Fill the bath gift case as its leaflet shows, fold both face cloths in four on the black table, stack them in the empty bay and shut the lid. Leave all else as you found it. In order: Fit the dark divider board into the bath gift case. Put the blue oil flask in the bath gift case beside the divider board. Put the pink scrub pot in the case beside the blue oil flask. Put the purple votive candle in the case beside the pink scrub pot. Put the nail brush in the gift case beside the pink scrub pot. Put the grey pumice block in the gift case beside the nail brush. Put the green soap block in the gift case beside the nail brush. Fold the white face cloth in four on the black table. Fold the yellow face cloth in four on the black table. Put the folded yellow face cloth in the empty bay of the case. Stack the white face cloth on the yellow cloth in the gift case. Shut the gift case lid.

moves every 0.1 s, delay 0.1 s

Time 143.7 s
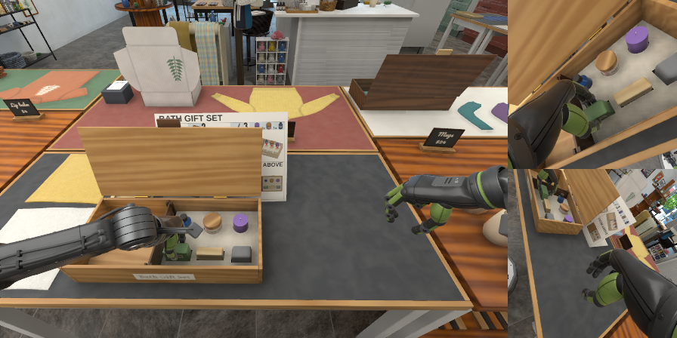C543 R580602320499600500429499571031t515524624i524570626m506569625r490540566l479539559e636554239 L451644326498599483501483401025t514473624i523433625m506433625r490457556l478458551e384582274 E500543

L500504500
L499504499t503477492m500513495
L499504499
L499504499
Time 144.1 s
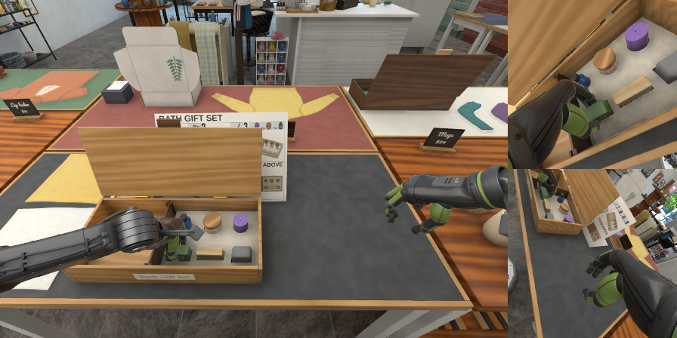C543 R580602320499600500429499571031t515524624i524570626m506569625r490540566l479539559e636554239 L451646327498599483501483401025t514473624i523433625m506433625r490457556l478458551e385583274 E500543

L499499499
hold
hold
hold
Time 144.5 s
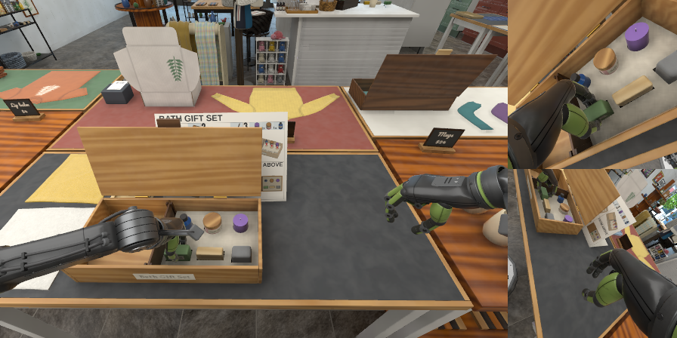C543 R580602320499600500429499571031t515524624i524570626m506569625r490540566l479539559e636554239 L451646327498599483501483401025t514473624i523433625m507433625r490457556l478458551e385583274 E500543

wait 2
Lt502481495i500510498m499510497
Lt501493499i500504500m500504499
Lt500501500i500499500m500499500
Lt500503500i499497500m500497500
Lt500504500i499495500m500496500
Li500496500
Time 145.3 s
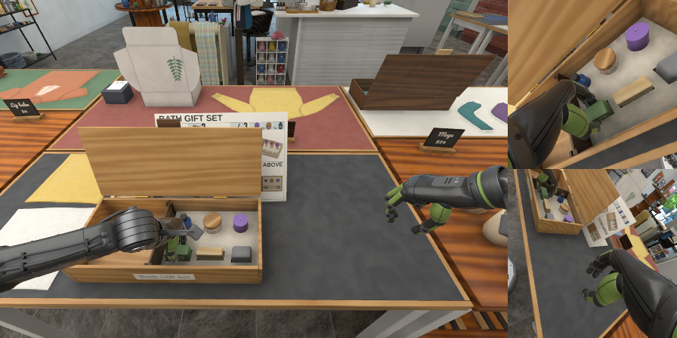C543 R580602320499600500429499571031t515524624i524570626m506569625r490540566l479539559e636554239 L451646327498599483501483401032t514477624i523430626m507430625r490457556l478458551e385583274 E500543

Li500498500m500497500r500501501l500501501
Li500499500r500503503l500500503
Lt501501500i500499500r500502506l500501504
L500496499l501502506
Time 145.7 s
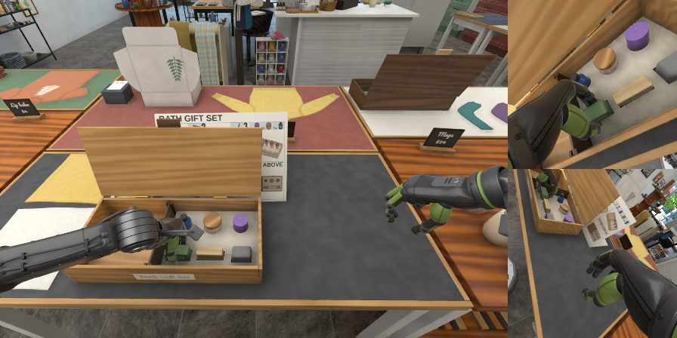C543 R580602320499600500429499571031t515524624i524570626m506569625r490540566l479539559e636554239 L451646327498599483501483401036t514479624i523428626m507427625r490460559l478458554e385583274 E500543

L500493499i501499500r500500503
L499487499r500500502l500501502
L499480499r500500502l500500502
L500471499r500500502
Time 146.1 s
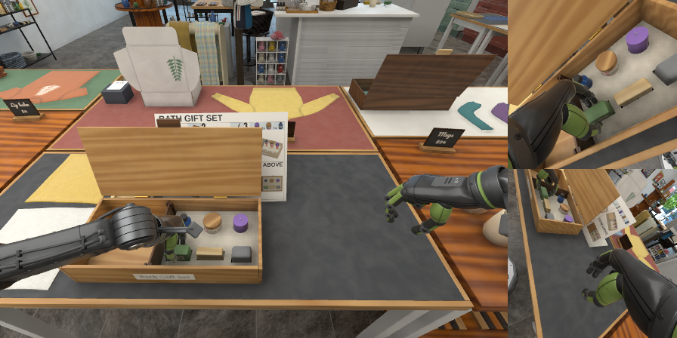C543 R580602320499600500429499571031t515524624i524570626m506569625r490540566l479539559e636554239 L451641327498599483501483401037t515479624i524427626m507427625r490460563l478460558e384581274 E500543

L502465500r500500502
L511469509502503500500r500500502l501501501
L522478519504508499500
L530489526506510498500
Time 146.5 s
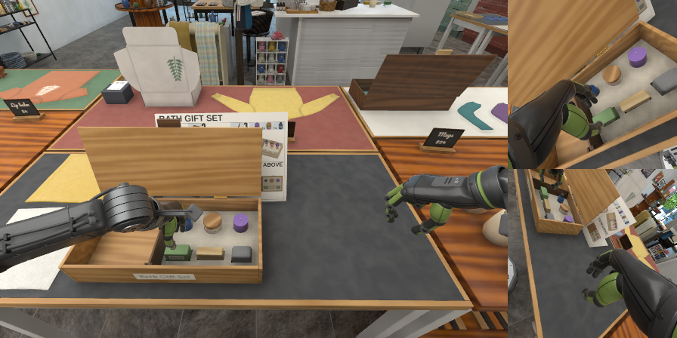C543 R580601320500600500429499571031t515524624i524570626m506569625r490540566l479539559e636554239 L456628331497599486496486401037t515479624i524427626m507427625r490460565l479461560e387578279 E500543

L534496529507511498500e521505523
L533500527507511498500e521505521
L530500525507510498500e520505518
L522500518506508498500
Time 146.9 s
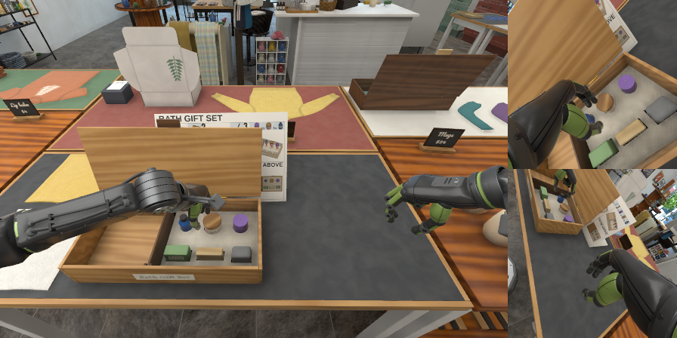C543 R579602320499600500429500571031t515524624i524570626m506569625r490540566l479539559e636554239 L470628344499600496479496402037t515479624i524427626m507427625r490460566l479461560e395580288 E500543

L513500511504505499500
L506500504
hold
L499499499
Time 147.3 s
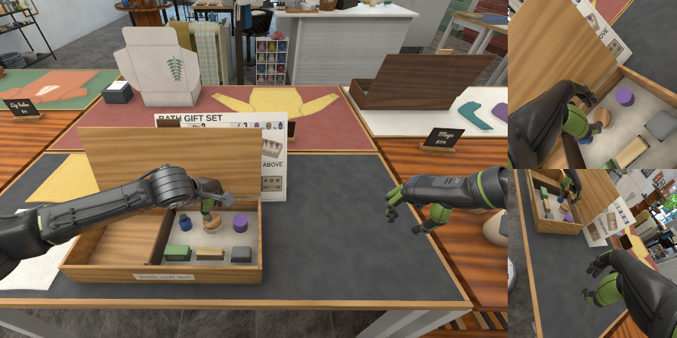C543 R579602320499600500429499571031t515524624i524570626m506569625r490540566l479539559e636553239 L474628347499600499475499403037t515479624i524427626m507427625r490460566l479461560e398581290 E500543

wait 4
L498499499
hold
hold
hold
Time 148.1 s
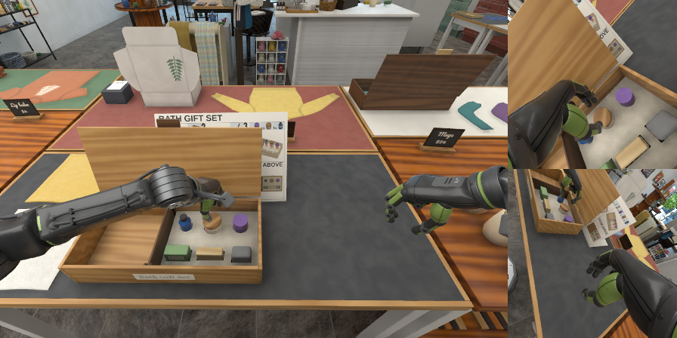C543 R580602320499600500429499571031t515524624i524570626m506569625r490540566l479539559e636553239 L474628347499600500475499403037t515479624i524427626m507427625r490460566l479461560e398581290 E500543

B500501500
B500505500
B499512500
B499519500
B499525500
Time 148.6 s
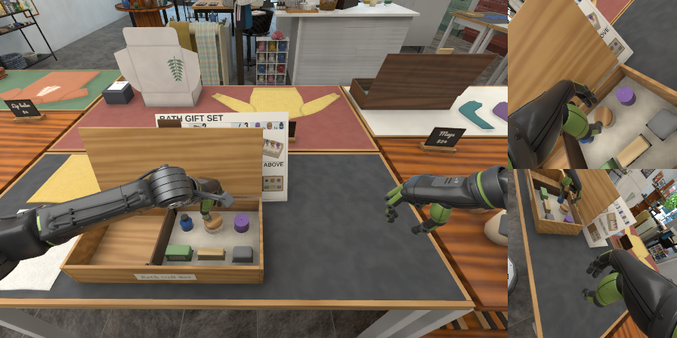C543 R579602320499600500429499571031t515524624i524570626m506569625r490540566l479539559e633554239 L473628347499600499475499403037t515479624i524427626m507427625r490460566l479461560e395581290 E500543

B498531500
B498537500
B498542500
B498547500
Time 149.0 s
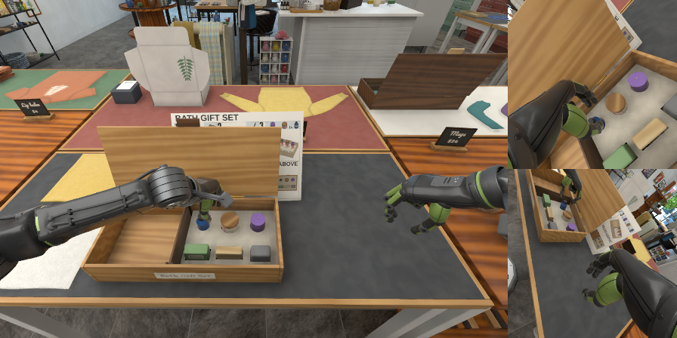C543 R579601320499600500429499571031t515524624i524570626m506569625r490540566l479539559e633554239 L473628347499600500475499403037t515479624i524427626m507427625r490460566l479461560e395581290 E500543

B497551500
B497556500
B497560500
B497563500
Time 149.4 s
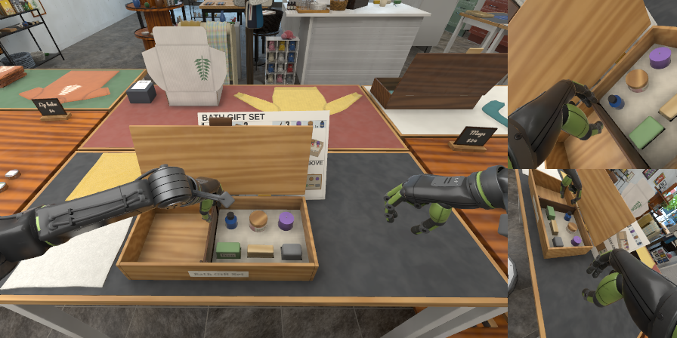C543 R579602320499600500429499571031t515524624i524570626m506569625r490540566l479539559e632554239 L473628347499600500475499403037t515479624i524427626m507427625r490460566l479461560e393581290 E500543

B496566500
B496568500
B496569500
B496570500
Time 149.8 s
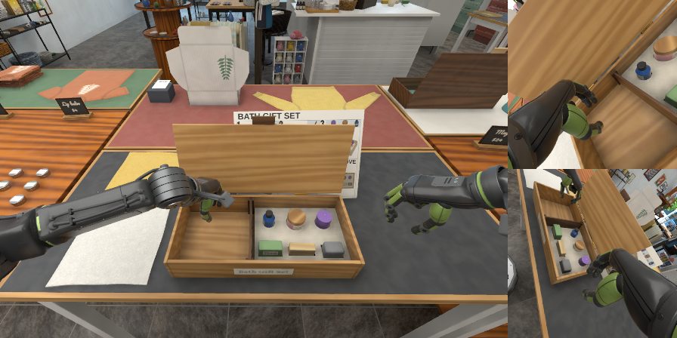C543 R579602320499600500429499571031t515524624i524570626m506569625r490540566l479539559e632553239 L473628347499600500475499403037t515479624i524427626m507427625r490460566l479461560e394581290 E500543

B497570500
B497570499
B496569499
B496567500
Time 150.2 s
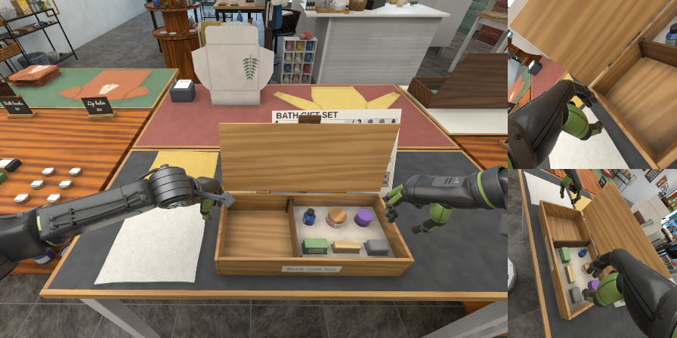C543 R580602320499600500429500571031t515524624i524570626m506569625r490540566l479539559e636554239 L474628347499600499475499403037t515479624i524427626m507427625r490460566l479461560e398581290 E500543

B497565500
B497562500
B497558500
B497555500
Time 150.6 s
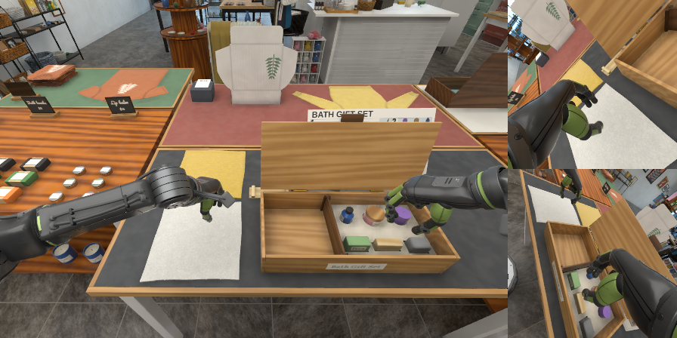C543 R580601320500600500429500571031t515524624i524570626m506569625r490540566l479539559e634554239 L474628347500600500475499403037t515479624i524427626m507427625r490460566l479461560e395581290 E500543

B497551500
B497546500
B498540500
B498534500
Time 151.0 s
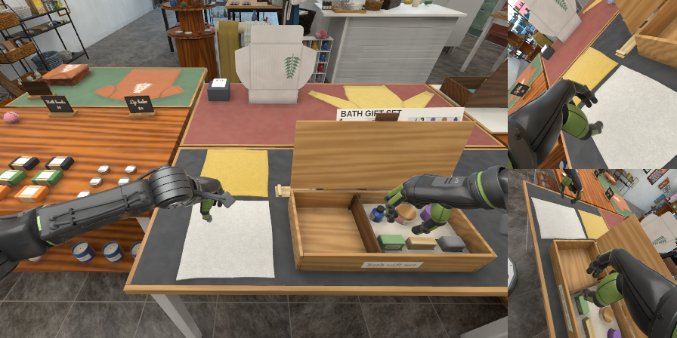C543 R580601320500600500429500571031t515524624i524570626m506569625r490540566l479539559e635553239 L474628347500600500475499403037t515479624i524427626m507427625r490460566l479461560e397581290 E500543

B499529500
B499523500
B499516500
B499510500
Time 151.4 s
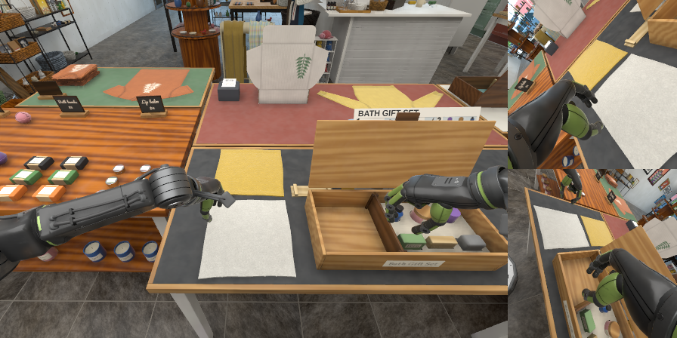C543 R580601320500600500429500571031t515524624i524570626m506569625r490540566l479539559e636554239 L474628347500600499475499403037t515479624i524427626m507427625r490460566l479461560e398581290 E500543

hold
hold
hold
hold
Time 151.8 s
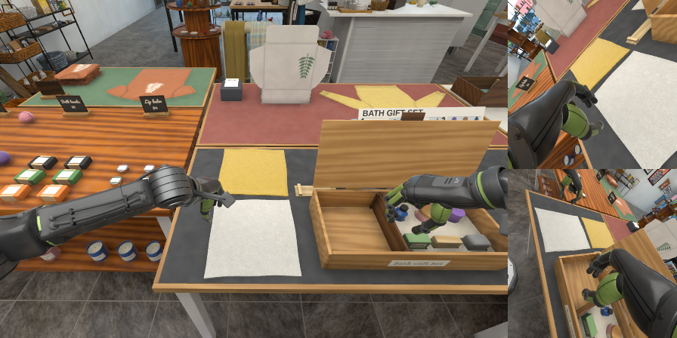C543 R580602320500600500429499571031t515524624i524570626m506569625r490540566l479539559e636554239 L474628347499600500475499403037t515479624i524427626m507427625r490460566l479461560e398581290 E500543

hold
hold
R493502501500501500500t500493500i500506500m500507500 L497508499t500507501i500494500m500494500
R488506505500503500500t500490500i500510500m500510500 L496518500
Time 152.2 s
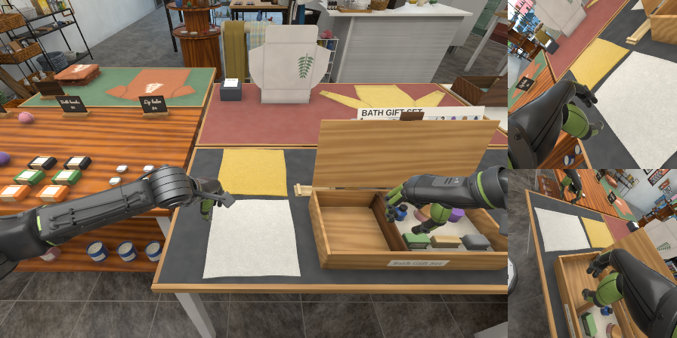C543 R579602320499600500429499571031t515524624i524570626m506569625r490540566l479539559e636554240 L474628347499600500475500403038t515479624i524427626m507427625r490460566l479461560e398582290 E500543

R479513510500506500500 L496523501501501499500
R470519515500509500500 L496521501t500502500m500498500
R463523518500510500500 L497512500
R461524519501510500500 L498503500
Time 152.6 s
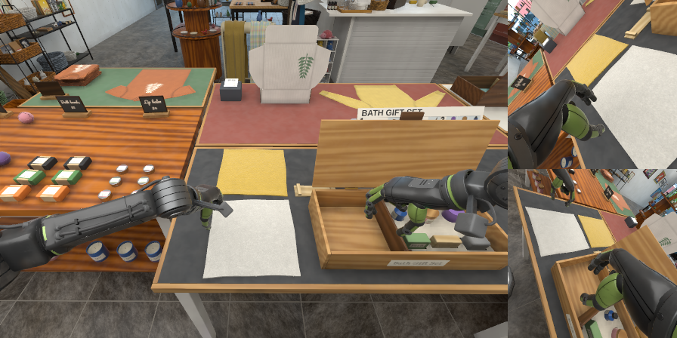C543 R567610326499600500439500579050t515514624i524580626m506579625r490540566l479539559e634556252 L472638348500600500474500403050t515485625i524421626m507421625r490460566l479461560e398585288 E500543

R462524519501510500500
R462524519500511500500
R462525519500511499500
R461525519501511499500e473518545
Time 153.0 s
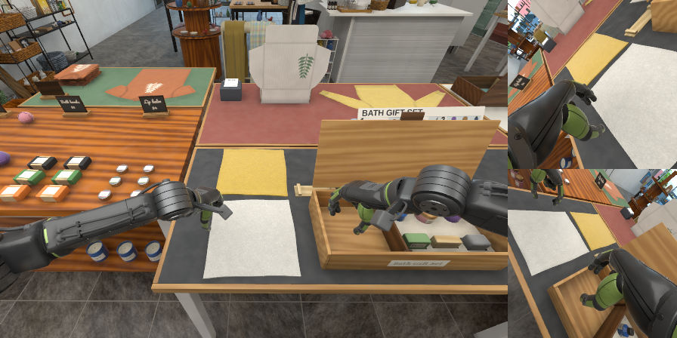C543 R553620334499600499450500587050t515514624i524580626m506579625r490540566l479539559e626564272 L472638348500600500474500403050t515485625i524421626m507421625r490460566l479461560e398585287 E500543

R461525519501511500500
R463524519501511500500
R465524518501511500500
R467521517501510500500
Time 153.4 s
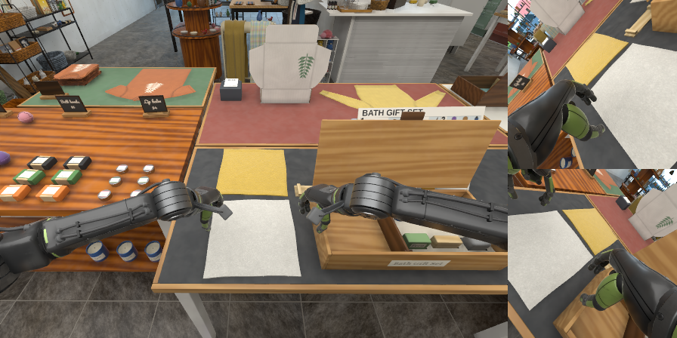C543 R537631342500600500465500594050t515514624i524580626m506579625r490540566l479539559e612573288 L472638348500600500474500403050t515485625i524421626m507421625r490460566l479461560e398585287 E500543

R476515512500507500500
R485509507500504500500
R494504503
hold
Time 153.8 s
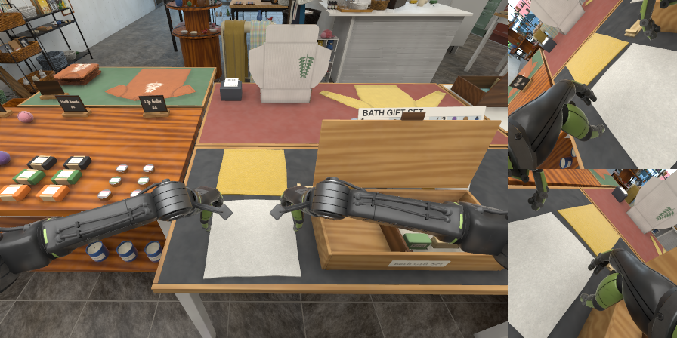C543 R527638347500600499474501596050t515514624i524580626m506579625r490540566l479539559e605578293 L472638347500600500474500403050t515485625i524421626m507421625r490460566l479461560e398585287 E500543

hold
hold
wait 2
R501499499
R502499499 L501499499
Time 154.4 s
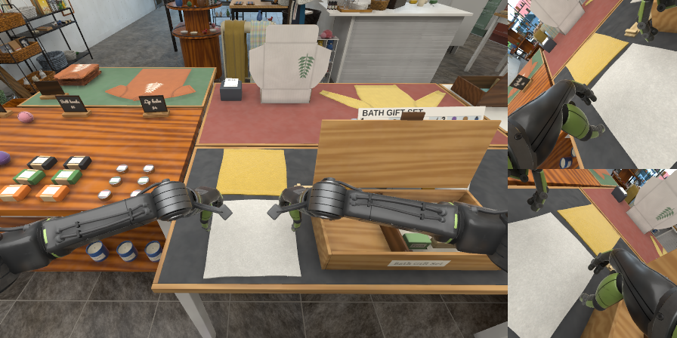C543 R527638347500600500474500596050t515514624i524580626m506579625r490540566l479539559e605578293 L472638347500600500474500403050t515485625i524421626m507421625r490460566l479461560e398585287 E500543

hold
hold
hold
Le502504499
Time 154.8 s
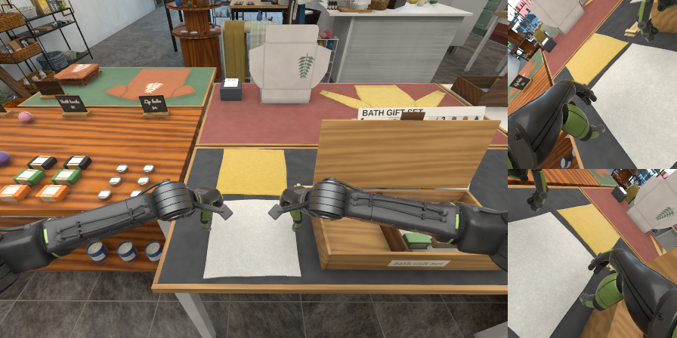C543 R528638347500600500474500596050t515514624i524580626m506579625r490540566l479539559e605578293 L472638348500600500474500403050t515485625i524421626m507421625r490460566l479461560e398585287 E500543

Le504514495
Le507523491
L501499499e510527489
Le511526489
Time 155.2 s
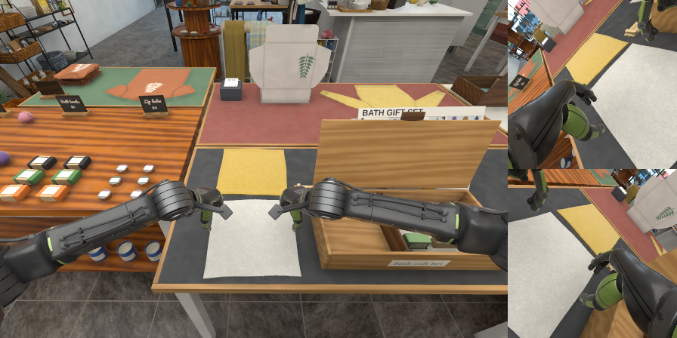C543 R528638347500600500474500596050t515514624i524580626m506579625r490540566l479539559e605578293 L473638348500600500474500403050t515485625i524421626m507421625r490460566l479461560e400594284 E500543

L500499499e513526488
Le514526488
Le516525488
Le515520490
